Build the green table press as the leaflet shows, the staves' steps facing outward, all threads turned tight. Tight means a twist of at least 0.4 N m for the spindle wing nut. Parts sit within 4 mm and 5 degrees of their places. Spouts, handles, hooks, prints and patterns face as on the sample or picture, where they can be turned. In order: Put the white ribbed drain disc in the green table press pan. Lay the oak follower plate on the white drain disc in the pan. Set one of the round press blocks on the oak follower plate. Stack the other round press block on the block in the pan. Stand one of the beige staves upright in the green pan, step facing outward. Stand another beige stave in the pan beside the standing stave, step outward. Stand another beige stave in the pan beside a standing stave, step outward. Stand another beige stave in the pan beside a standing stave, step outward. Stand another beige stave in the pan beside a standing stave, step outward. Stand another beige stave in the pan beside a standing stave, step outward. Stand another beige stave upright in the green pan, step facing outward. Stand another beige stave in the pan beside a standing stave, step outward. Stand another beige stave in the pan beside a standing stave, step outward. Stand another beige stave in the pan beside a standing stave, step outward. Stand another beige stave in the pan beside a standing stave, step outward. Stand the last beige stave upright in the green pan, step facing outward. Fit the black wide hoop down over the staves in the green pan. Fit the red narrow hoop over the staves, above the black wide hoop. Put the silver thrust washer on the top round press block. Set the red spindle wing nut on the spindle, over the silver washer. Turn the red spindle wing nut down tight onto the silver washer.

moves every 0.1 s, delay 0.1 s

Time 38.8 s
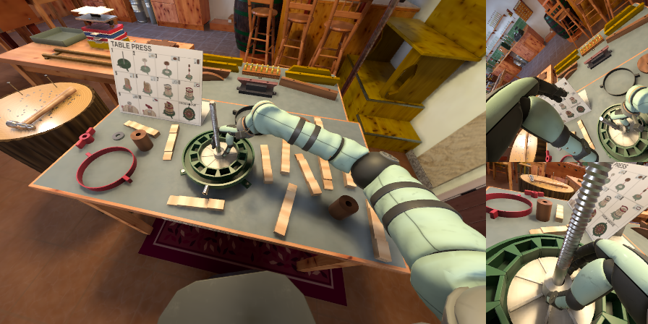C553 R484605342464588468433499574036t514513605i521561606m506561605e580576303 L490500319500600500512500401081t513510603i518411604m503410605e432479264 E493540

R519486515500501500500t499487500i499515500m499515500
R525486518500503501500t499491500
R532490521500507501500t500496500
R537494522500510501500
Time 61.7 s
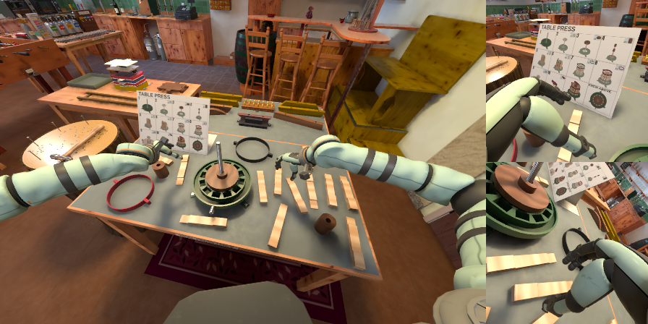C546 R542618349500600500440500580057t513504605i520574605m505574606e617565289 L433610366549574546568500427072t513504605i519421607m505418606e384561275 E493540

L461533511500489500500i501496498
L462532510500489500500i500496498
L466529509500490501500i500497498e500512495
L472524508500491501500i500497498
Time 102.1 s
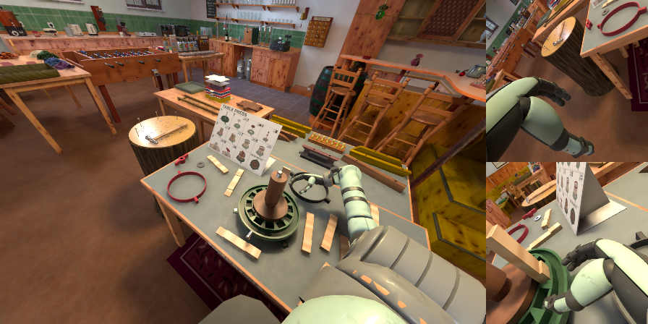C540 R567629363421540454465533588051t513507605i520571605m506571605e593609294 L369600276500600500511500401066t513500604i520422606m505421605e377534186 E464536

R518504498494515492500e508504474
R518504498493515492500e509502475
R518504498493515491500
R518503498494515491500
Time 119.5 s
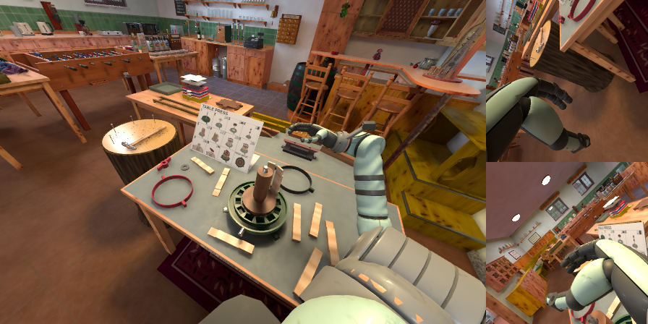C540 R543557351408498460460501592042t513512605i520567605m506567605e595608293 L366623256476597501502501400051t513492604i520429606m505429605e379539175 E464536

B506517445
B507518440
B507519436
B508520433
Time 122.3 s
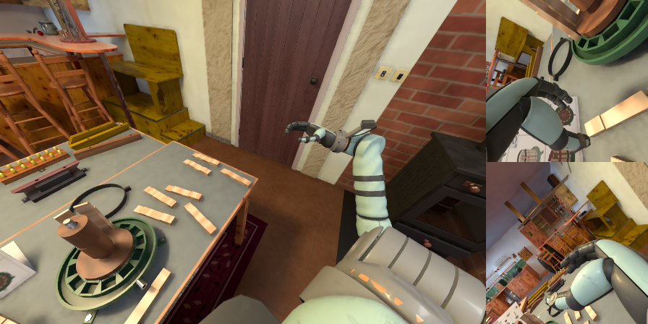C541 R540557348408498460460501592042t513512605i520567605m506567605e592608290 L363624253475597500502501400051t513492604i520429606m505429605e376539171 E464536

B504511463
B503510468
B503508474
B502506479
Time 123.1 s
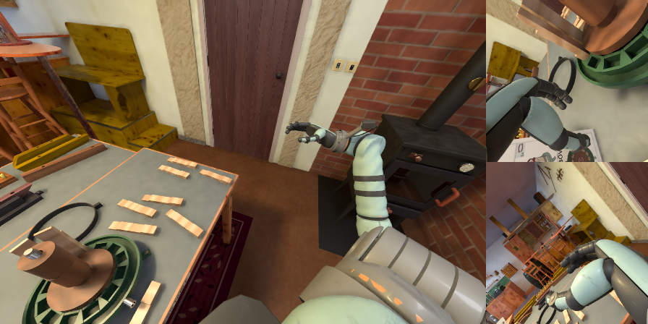C541 R539557348408498460460501592042t513512605i520567605m506567605e590608290 L363623253475597501502501400051t513492604i520429606m505429605e375539171 E464536

L497500501
hold
hold
hold
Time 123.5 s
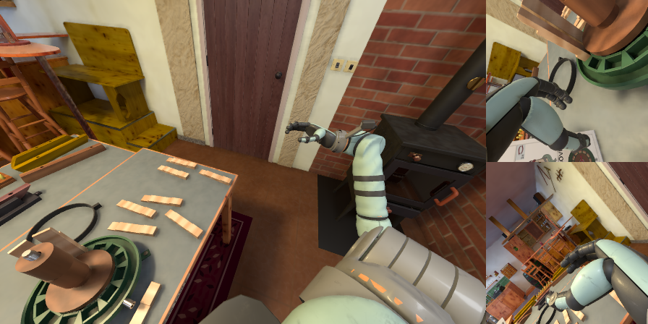C541 R539557348408498460460501592042t513512605i520567605m506567605e590608289 L362623253475597500502501400051t513492604i520429606m505429605e375539171 E464536

hold
hold
E507499
E529496
L497500500 E561493
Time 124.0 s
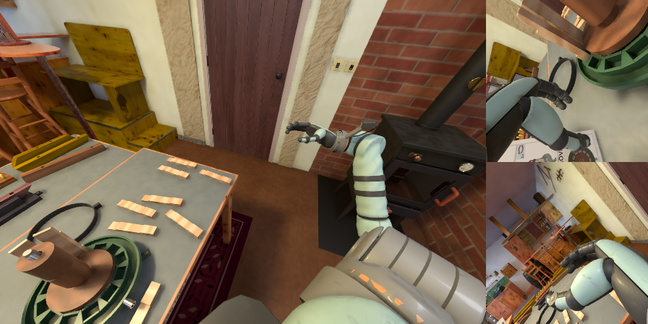C541 R540557348408498461461501592042t513512605i520567605m506567605e591608289 L362623254475597501502501400051t513492604i520429606m505429605e375539172 E464536

E591490
E607488
E604488
E582491
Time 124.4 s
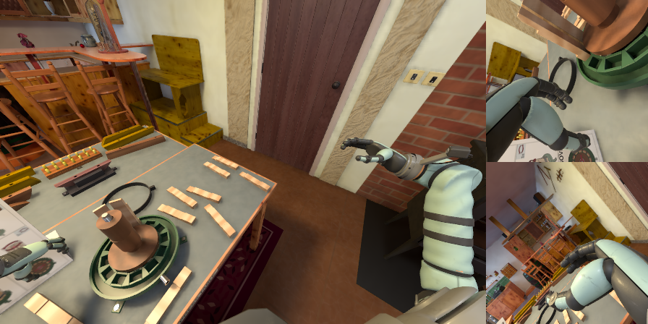C540 R577558328400498493493501600042t513512605i520567605m506567605e606608255 L378623296477597509469501405051t513492604i520429606m505429605e363540215 E483534

hold
hold
hold
hold
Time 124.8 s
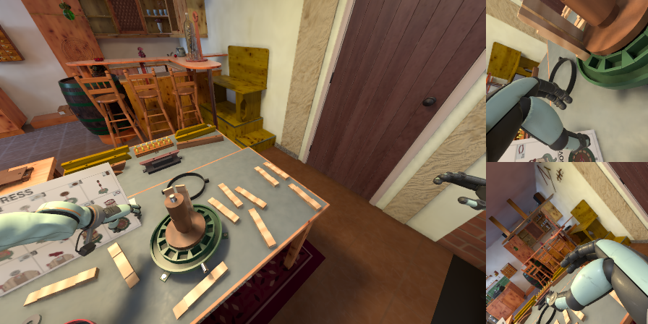C538 R601558302402498521521501598042t513512605i520567605m506567605e609609225 L401624326480597515444501417051t513492604i520429606m505429605e365540252 E499532

hold
hold
hold
L496505499501501501500
L493510496501502501500
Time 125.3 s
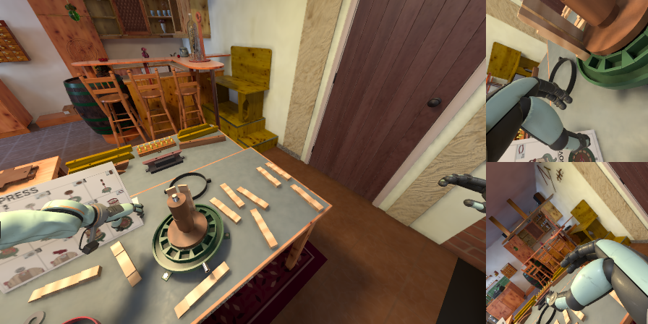C538 R602558301402498521521501598042t513512605i520567605m506567605e609609224 L402624327480597515443501418051t513492604i520429606m505429605e365540253 E500532

L488515492502503502500
L484521488503504504500
L481526483505505507500
L478530481506505509500
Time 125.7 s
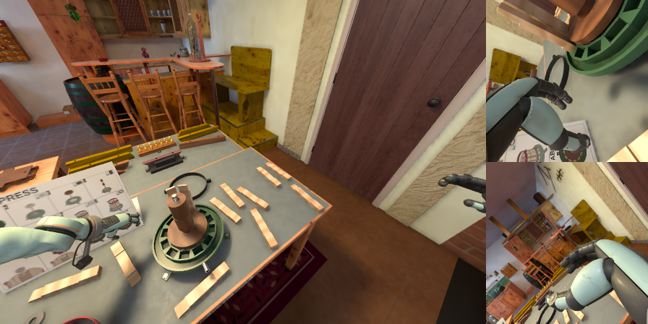C538 R602558301402498521521501598042t513512605i520567605m506567605e609609224 L397632322476595521439502421051t513492604i520429606m505429605e364543250 E500532

L480527482506503508500
L484522485505502508500
L488517490504501506500
L492512494503500504500
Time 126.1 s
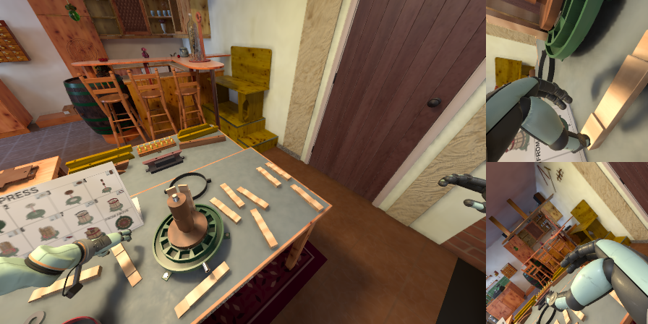C538 R602558302402498521521501598042t513512605i520567605m506567605e609609224 L389642315466589530436500424051t513492604i520429606m505429605e362549245 E500532

L496507497
L498503500
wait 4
L498501501
L496501501
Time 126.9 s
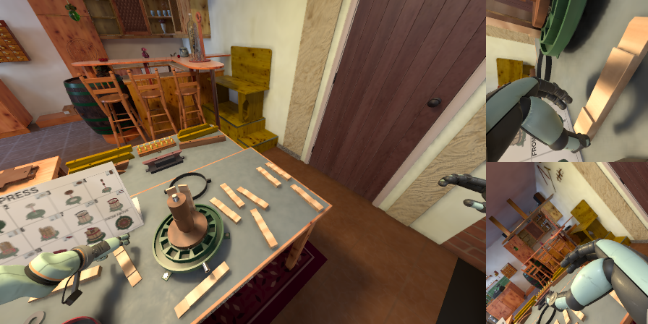C538 R602558302402498521521501598042t513512605i520567605m506567605e609609224 L388644313463588531436500423051t513492604i520429606m505429605e362551244 E500532

hold
hold
L500510501t500498500m500501500
L501517501500501501500t500494500i500504500m500505500
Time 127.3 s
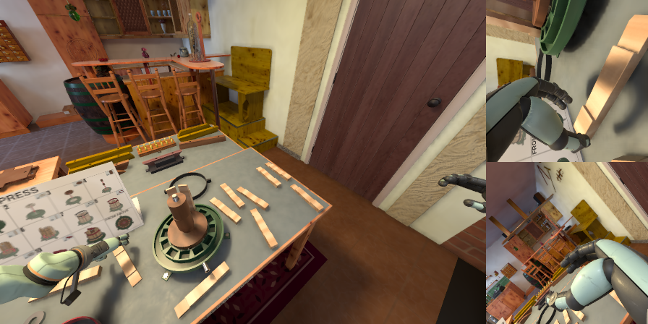C538 R602558302402498521521501598042t513512605i520567605m506567605e609609224 L387644313463588531436500423051t513492604i520429606m505429605e362551243 E500532

L501519501
L500518501t500495500i500504500m500505500
L499511501t500496500i500505500m500505500
L499505501t500496500i500505500m500505500
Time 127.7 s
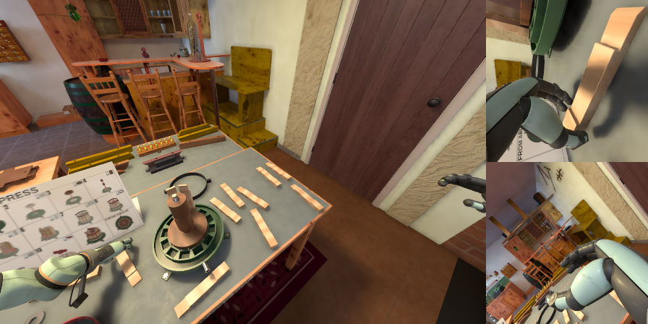C538 R602558302402498521521501598042t513512605i520567605m506567605e609609224 L388651313463587532435500424042t513487604i520432606m505434605e362558244 E500532

Lt500496500i500505500m500504500
Lt500496500i500505500m500504500
L497503500t500496500i500506500m500504500
Lt500496500m500504500
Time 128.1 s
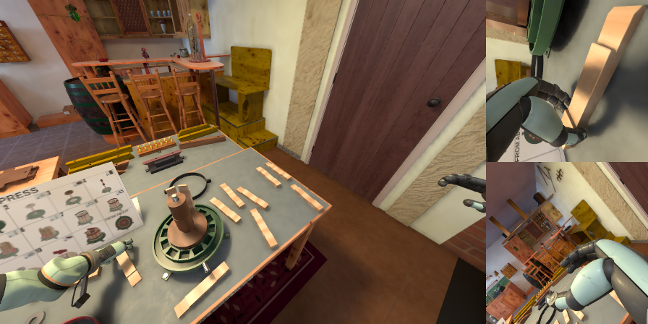C538 R602558302402498521521501598042t513512605i520567605m506567605e609609224 L388652314463587532435500424034t513483604i519435606m505439605e362558245 E500532

Lt500496500i501506500m500505500
Lt500501500i501506500m500499500
Li501507500m500499500
Li500508500
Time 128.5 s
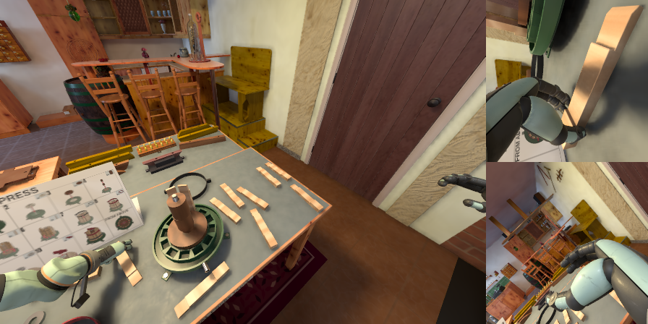C538 R602558302402498521521501598042t513512605i520567605m506567605e609609224 L388652313463587532435500424029t513482605i520438606m505441606e362558244 E500532

Li500509499
Li500509499
Lt500495499i500505498m500502499
Lt501486497i500508498m500506498
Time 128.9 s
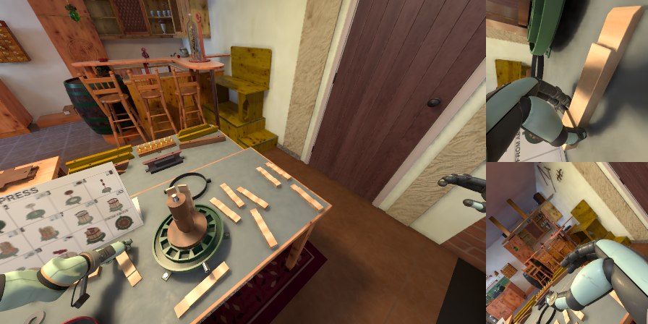C538 R602558302402498521521501598042t513512605i520567605m506567605e609609224 L388652313463587532435500424029t513483605i520443606m505440605e362558244 E500532

Lt502478494i499511496m500509497
L498504500t502477493i499513496m500509497
L498505500t502478494i498514496
L498504500t502479494m499509497
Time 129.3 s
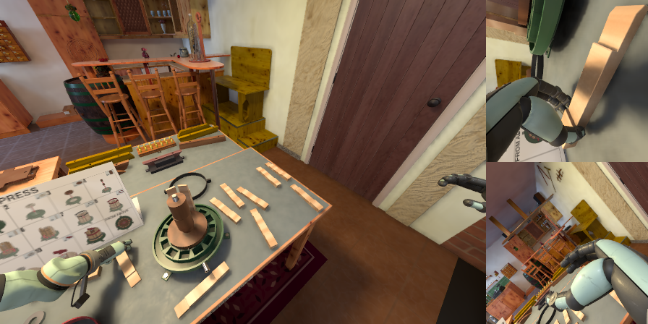C538 R602558302402498521521501598042t513512605i520567605m506567605e609609224 L388652314463587532435500424025t513480604i520443606m506443605e362558244 E500532

L498502500498499500500
L497499500i499514496
L498494501499499499500
L501489502499500498500t502485496i499510497m500505498
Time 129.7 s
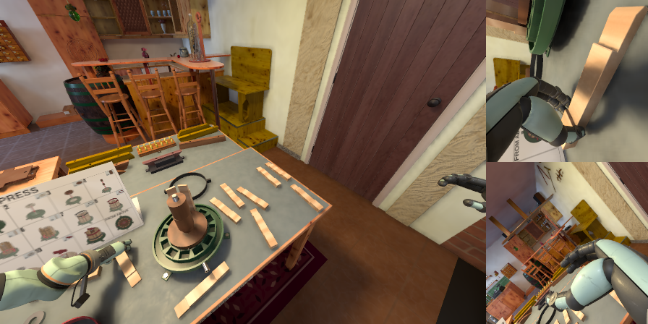C538 R602558302402498521521501598042t513512605i520567605m506567605e609609224 L388652313463588530436499423025t513481604i519444606m505443604e362558245 E500532

L504486504497500495500
R499500501 L506484506496499491500t502484496i499511497m500506498
L508485508495499488500t502481495i499512497m500507498
L509487509493499486500t502479494m500508498
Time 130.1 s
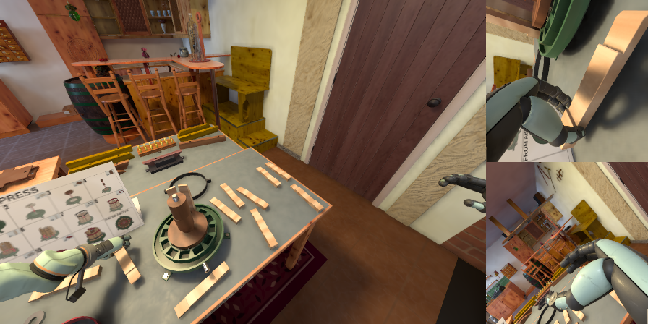C538 R602558302402498521521501598042t513512605i520567605m506567605e609609224 L390645314470591527437502423025t513481604i520444606m505443604e362552245 E500532

L511488510492498484500t502478493i498513496m499508497
L511488511492498483500
L511488511492499483500
L510487512492499484500
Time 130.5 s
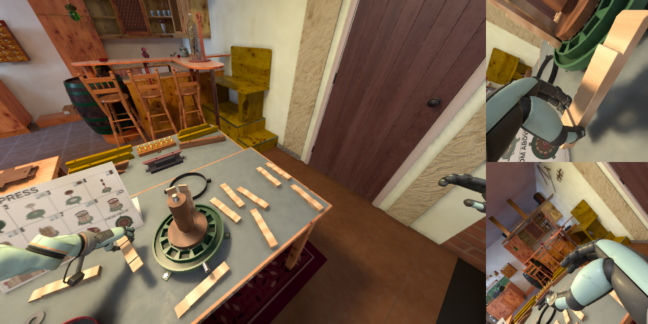C538 R602558301402498521521501598042t513512605i520567605m506567605e609609224 L396640317491598516440508421025t513481604i520444606m505443604e363546250 E500532

L508488512492498484500
L508490511491498484500e505491511
L508491511491499484500t502482495i499512497m500507498
L508491511491499484500t502485496i499510497m500505498
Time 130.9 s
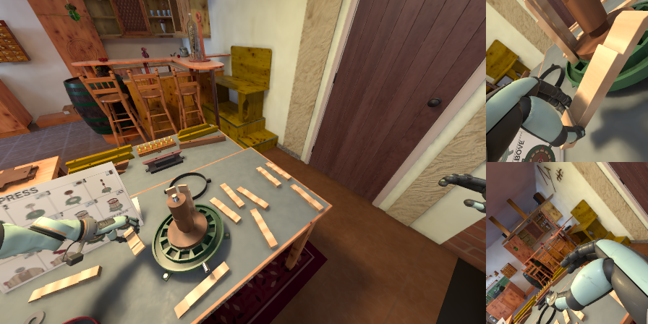C538 R602558301402498521521501598042t513512605i520567605m506567605e609609224 L401634321516599504444512418025t513481604i520444606m505443604e366541258 E500532

L508491512491499484500
L508492512491499484500
L508493512491499484500
L508494512491499484500
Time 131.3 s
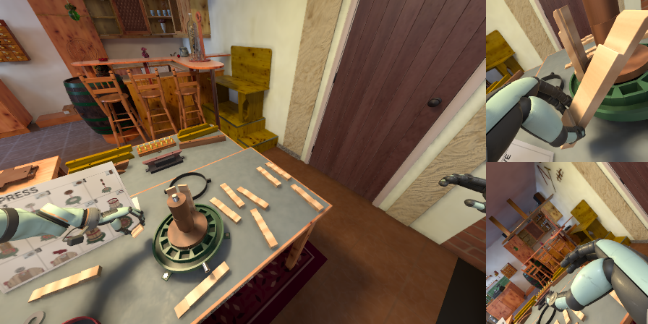C538 R602558301402498521521501598042t513512605i520567605m506567605e609609224 L407629326540591491449514415025t513481604i520444606m505443604e369542265 E500532

L507494513491499484500
L507495513491499484500
L507496512491500484500
L507497512491500484500
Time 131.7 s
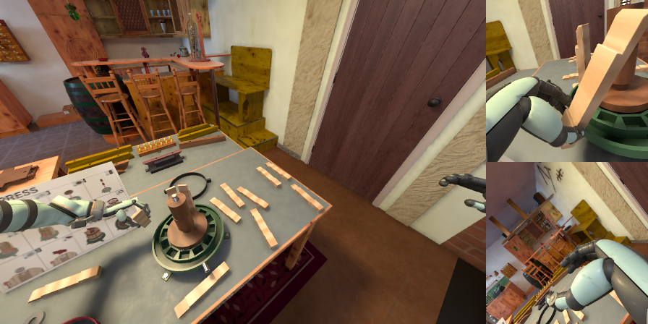C538 R602558301402498521521501598042t513512605i520567605m506567605e609609224 L411625330561577480453514413025t513481604i520444606m505443604e372546272 E500532

L507498513491499484500
L507498513491499484500
L507499512491500485500
L508501511491500486500
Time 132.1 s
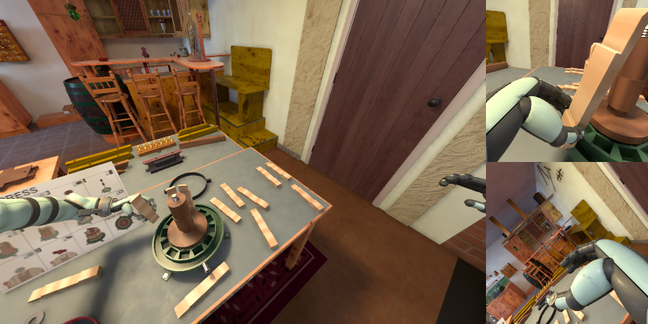C538 R602558301402498521521501598042t513512605i520567605m506567605e609609224 L416623335577556470457512411025t512481604i520444606m505443604e377554279 E500532

L510503509492499487500
L511505506494499489500
L510506502496500493500
L509506500498500496500
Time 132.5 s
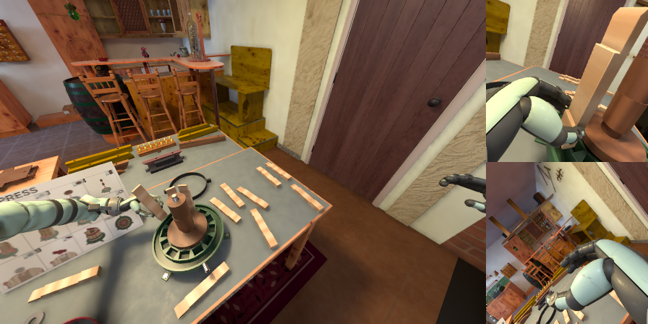C538 R602558301402498521521501598042t513512605i520567605m506567605e609609223 L421622337587536465459510409025t512481604i520444606m505443604e381563283 E500532

L507506500499500498500
L504505500
Lt503484496
hold
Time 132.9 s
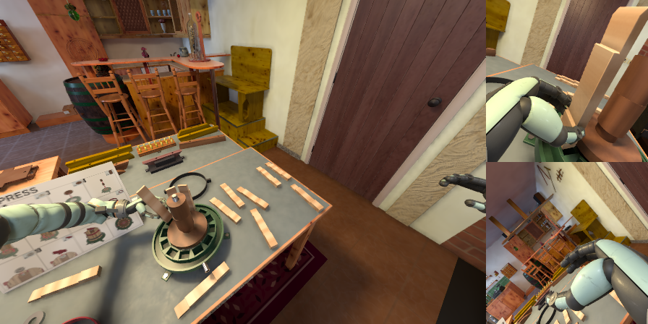C538 R602558301402498521521501598042t513512605i520567605m506567605e609609224 L425624337588532464459509409025t512481604i520444606m505443604e382565284 E500532

L498502502t504482496i498511497m500507498
Lt503480495i498512497m500508498
Lt503478493i498513496m500508497
L500503502499499500500m500508497
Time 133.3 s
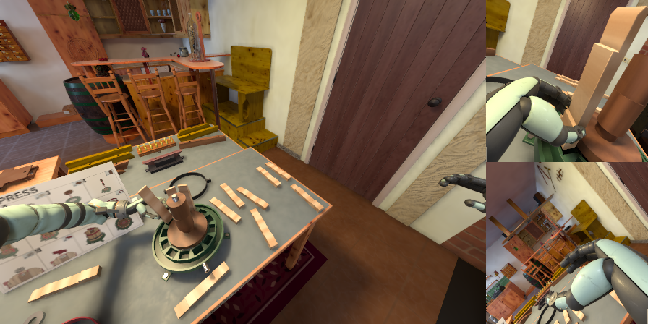C538 R602558301402498521521501598042t513512605i520567605m506567605e609609224 L425624336588532464460509409025t514481604i520444606m505443604e382565284 E500532

L502504502i498514496
L502504502498499500500
L502505502498498500500
L501506502
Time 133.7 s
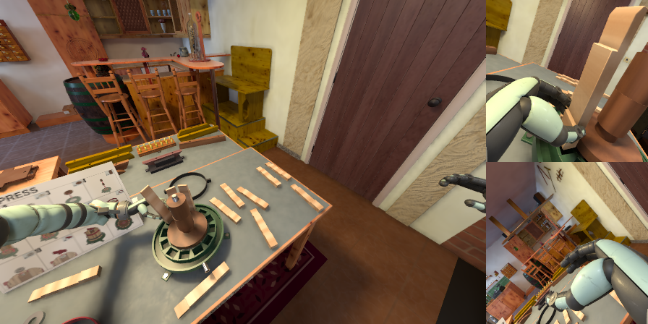C538 R602558301402498521521501598042t513512605i520567605m506567605e609609224 L427625336588532465461508408025t514481604i520444606m506443604e382564284 E500532

L498507502
L494506500e499495500
L492504498
L497504499500501504500
